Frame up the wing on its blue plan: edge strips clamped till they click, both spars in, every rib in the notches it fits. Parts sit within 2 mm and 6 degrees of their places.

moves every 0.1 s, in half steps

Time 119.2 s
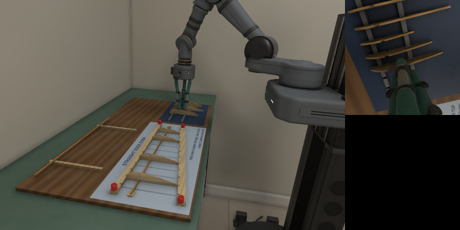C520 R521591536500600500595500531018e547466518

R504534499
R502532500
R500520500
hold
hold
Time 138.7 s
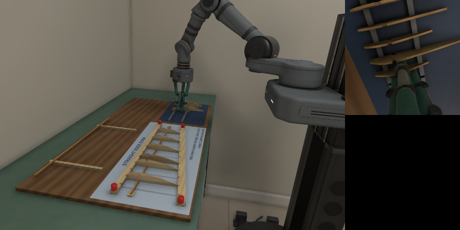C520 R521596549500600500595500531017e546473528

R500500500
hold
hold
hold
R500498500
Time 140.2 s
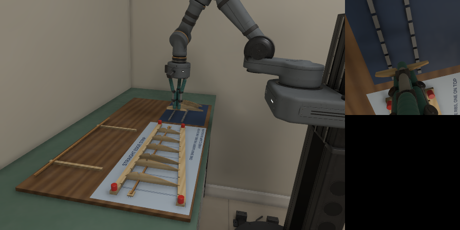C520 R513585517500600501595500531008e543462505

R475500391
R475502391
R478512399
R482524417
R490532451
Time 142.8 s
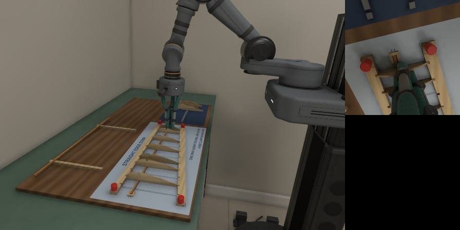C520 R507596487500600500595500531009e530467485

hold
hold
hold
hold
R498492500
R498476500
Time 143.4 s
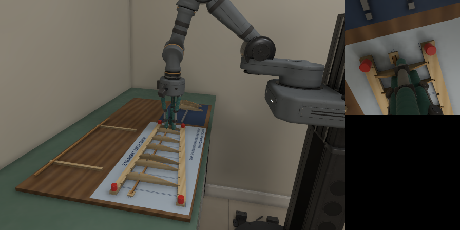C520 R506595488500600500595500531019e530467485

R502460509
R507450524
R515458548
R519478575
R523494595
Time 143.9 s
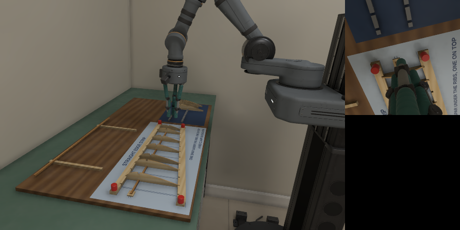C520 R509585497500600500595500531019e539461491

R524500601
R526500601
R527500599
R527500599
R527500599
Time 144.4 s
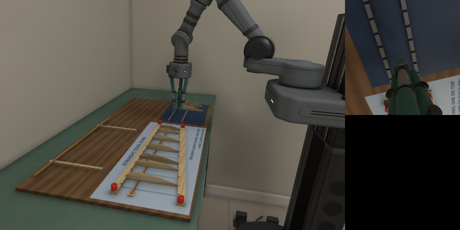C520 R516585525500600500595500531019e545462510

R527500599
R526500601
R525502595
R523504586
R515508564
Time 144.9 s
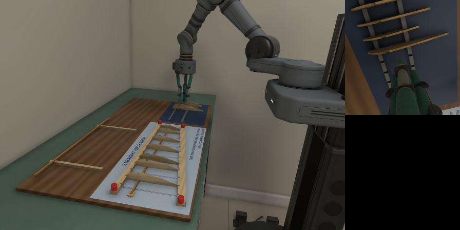C520 R524586550500600500595500531019e552466526

R509516537
R503518513
hold
hold
hold
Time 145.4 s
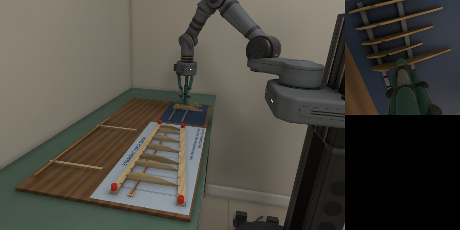C520 R525589555500600500595500531019e553469530

R506512499
R515526497
R513534498
R506532499
R502522500
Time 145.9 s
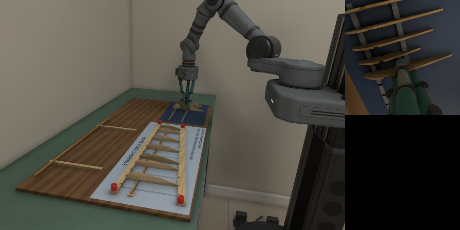C520 R527595555500600500595500531019e551472532

hold
hold
R500498500500500500488
hold
hold
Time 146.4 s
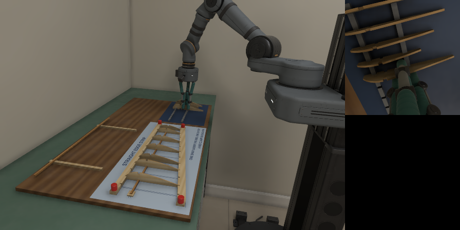C520 R527596555500600500595500531011e551473532

hold
hold
hold
R500498500500500500497
R500488500
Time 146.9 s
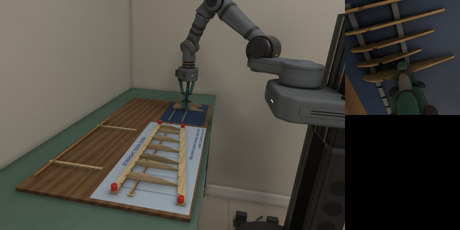C520 R527595555500600500595500531008e551472532

R499476496
R497456483
R494444462
R486458430
R479484402
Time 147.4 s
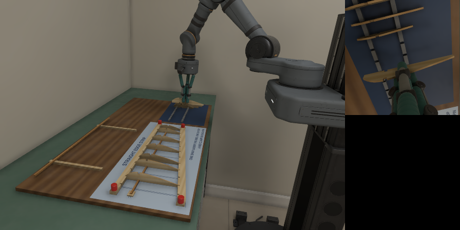C520 R525585544500600500595500531007e553464524

R476498389
R476500389
R478500389
R478500387
R478500389
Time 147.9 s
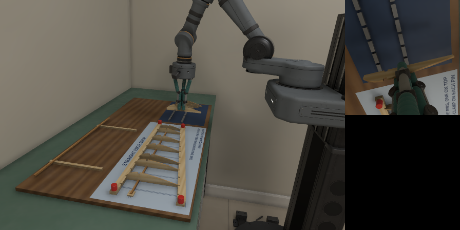C520 R518585514500600501595500531007e546459504

R478502389e481496433
R476500389e481498431
R480500390
R476500387
R476500387
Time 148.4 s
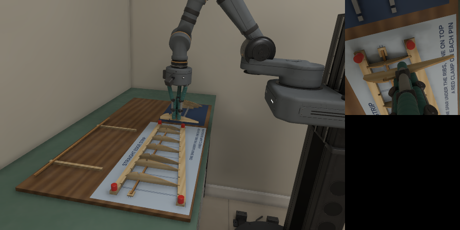C520 R512585483500600501595500531007e540459483

R477500391
R478500389
R478500389
R478500389
R478500389
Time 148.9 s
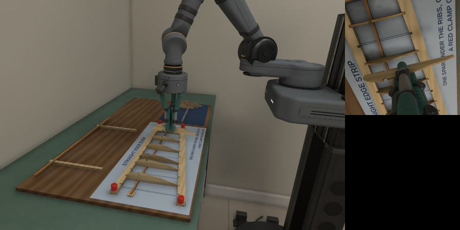C520 R505585453500600501595499531007e535460462

R476500389
R476500389
R478500387
R478500389
R477500391
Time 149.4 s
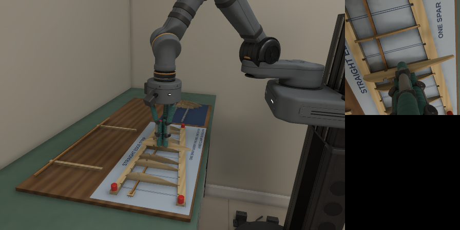C520 R499585423500600501595499531007e533465441

R478500389
R477500391
R478500389
R477502391
R479512402
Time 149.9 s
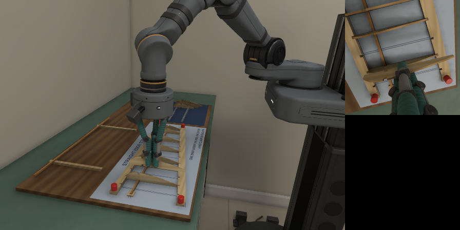C520 R493585393501600501595499531007e531474421

R482524417
R488532449
R494532478
R496520497
hold
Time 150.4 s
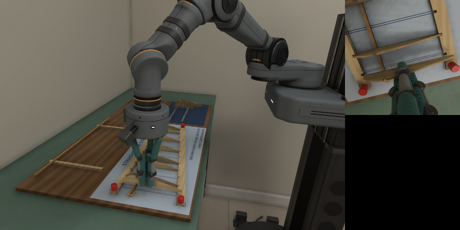C520 R491592384500600501595500531007e529484412

hold
hold
R498500502
R493502503
R491506504
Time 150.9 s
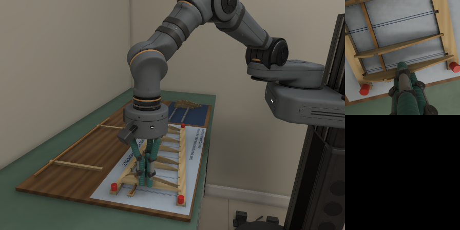C520 R490592384500600500595500531007e529484412

R493508503
R498508502
R498506500
R496504501
R496504501
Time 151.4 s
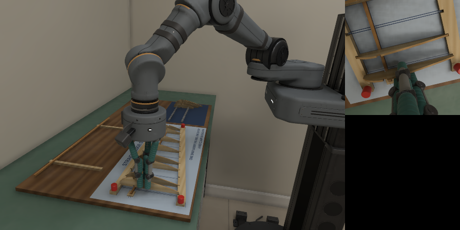C520 R489594385500600500595500531007e528485412

R498506500
R500510500
R500510500
R500508500
hold
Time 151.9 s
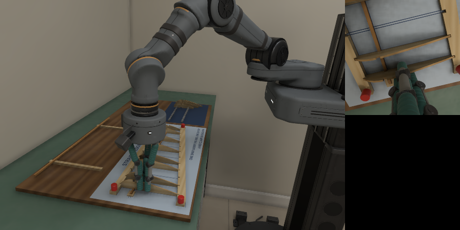C520 R489596385500600500595500531007e527487412

hold
R500502500500500500511
hold
hold
hold
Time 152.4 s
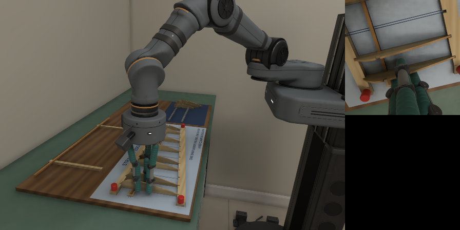C520 R489596385500600500595500531018e527487412

R500490500
R500470500
R503454507
R507452526
R510462551
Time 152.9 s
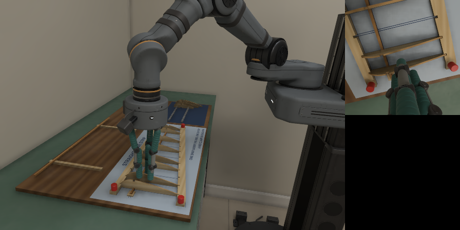C520 R490587388499600500595500531018e529480415

R515482579
R519496598
R521500606
R523500607
R523500607
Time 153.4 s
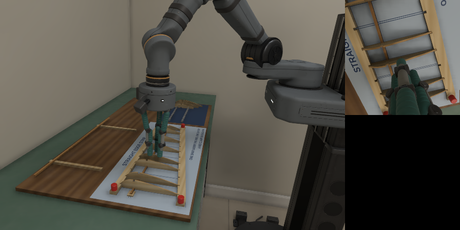C520 R495586415499600500595501531018e531469432

R521500606
R521500606
R521500604
R521500606
R521500606
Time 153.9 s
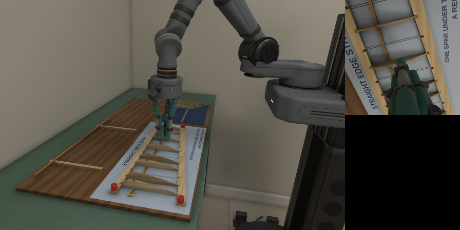C520 R501586444500600500595500531018e533463451

R521500606
R521500606
R521500606
R521500606
R521500604
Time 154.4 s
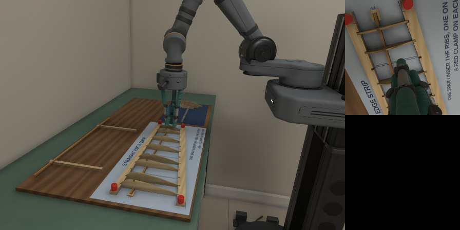C520 R507585473500600500595500531018e536460471

R521502604
R521500604
R521500606
R521500606
R521500606
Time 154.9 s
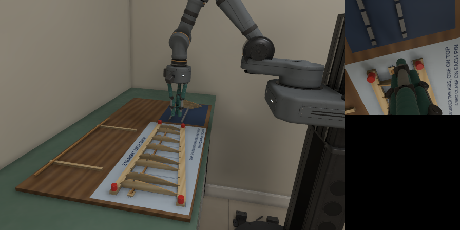C520 R514586501500600500595500531018e540460492

R521500606
R521500606
R521500604
R521500606
R521500606
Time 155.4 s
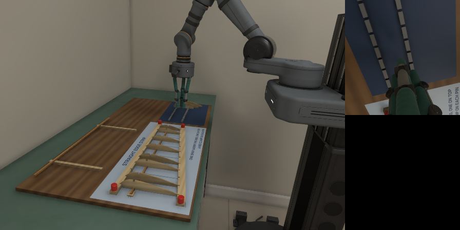C520 R520586530500600499595500531018e547462511

R521500606
R521500604
R520500602
R519500596
R515506579
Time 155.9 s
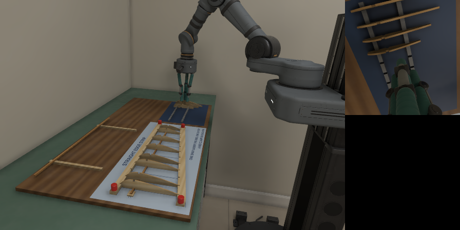C520 R525586557500600499595500531018e553467528

R509514547
R504518519
R499510504
R498502502
hold
hold
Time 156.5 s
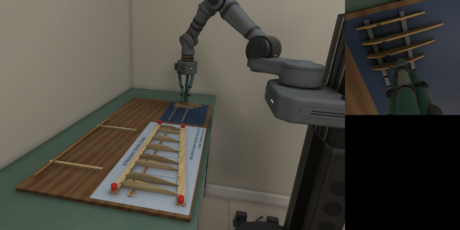C520 R526588562500600500595500531018e554471533

R494514501
R487528502
R489534502
R496532501
R500520500
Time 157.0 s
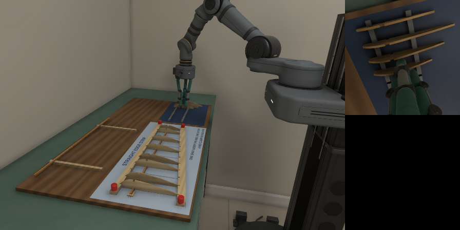C520 R524595562501600500595500531018e550476535

hold
hold
R498500500500500502488
R500500500
hold
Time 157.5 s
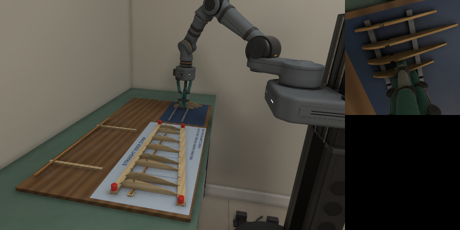C520 R524596562500600500595501531013e551476535

hold
hold
hold
R500498500
R500488500
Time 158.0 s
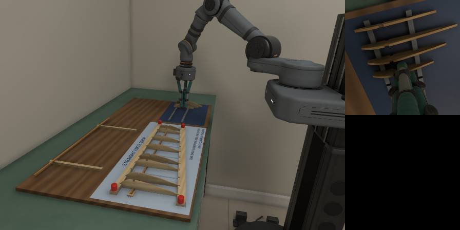C520 R524596562499600500595501531008e551476535

R498474498
R497456483
R493448464
R485460434e501462453
R478484410e488472447
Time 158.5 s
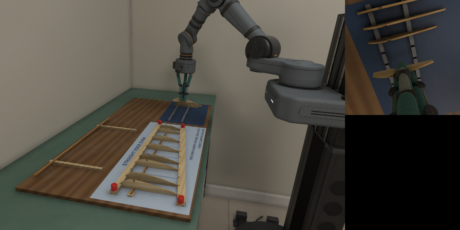C520 R523585554499600500595501531008e552467528

R476498399
R475500395
R477500393
R479500394
R477500395
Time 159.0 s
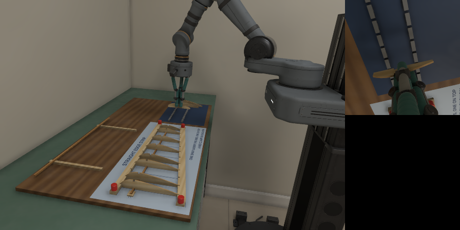C520 R516585526499600500595501531008e546462510

R475500395
R475500393
R477500395
R477500395
R477500393
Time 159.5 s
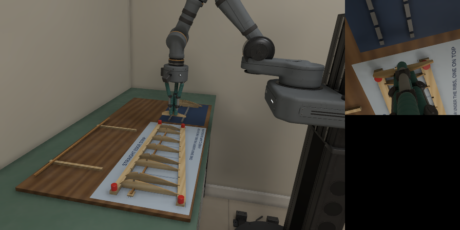C520 R509585497499600500595500531008e539460490

R477500395
R477502395
R480514406
R483526425
R488532457
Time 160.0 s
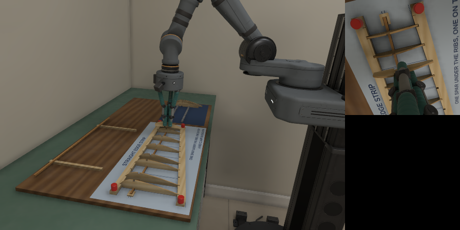C520 R503588471500600500595500531008e532463472

R495530483
R500520498
R500506500
hold
hold
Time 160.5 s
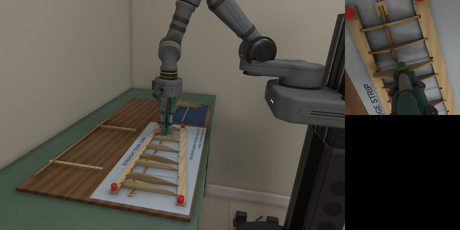C520 R503592469499600500595501531008e529465470

hold
R504502499
R507504497500498498500
R504506499
R502508500
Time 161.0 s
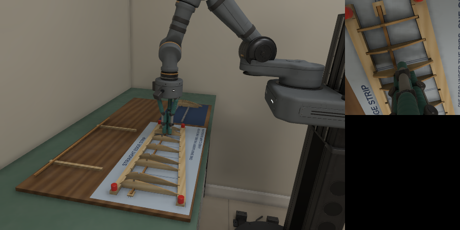C520 R503593469500600500595500532008e529466470

R498506502
R498504502
R498506500
R498508500
R500508500
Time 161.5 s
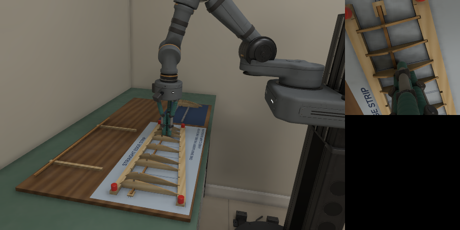C520 R503595469500600500595500532008e527467470

R500508500
R500508500
hold
hold
R500500500500500500511
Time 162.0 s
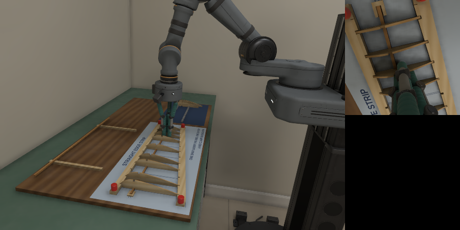C520 R503596469500600500595500532008e527468470

hold
hold
hold
hold
hold
R500492500
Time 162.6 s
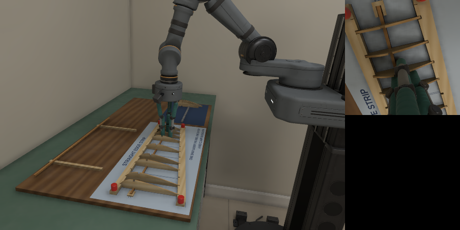C520 R503596469500600500595500532019e527468470

R500476500
R504460509
R509448528
R515456558
R521480588
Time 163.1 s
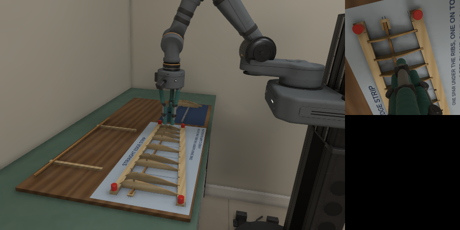C520 R506585477500600500595500532019e535461475

R524498603
R525502609
R525500609
R527500610
R527500610
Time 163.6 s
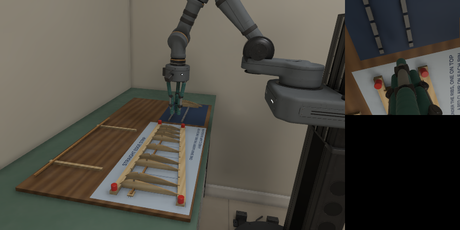C520 R513585507500600500595500532019e540460496

R525500609
R525500609
R527500610
R527500610
R525500609
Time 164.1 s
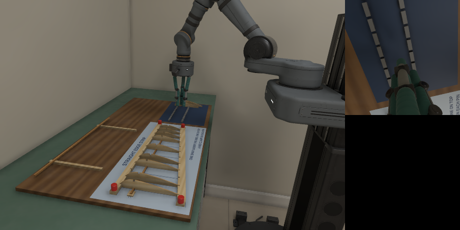C520 R520585537500600499595500532019e548463515

R525500607
R525500607
R523500607502502502500
R523500599
R519508575502500500500
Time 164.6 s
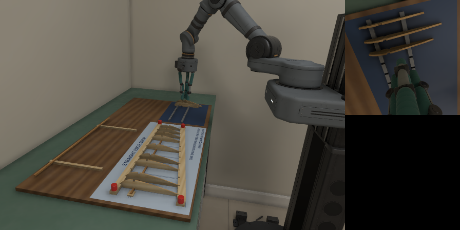C520 R527586564500600499595501531019e555469532

R510518543
R501520516
R499510504
hold
hold
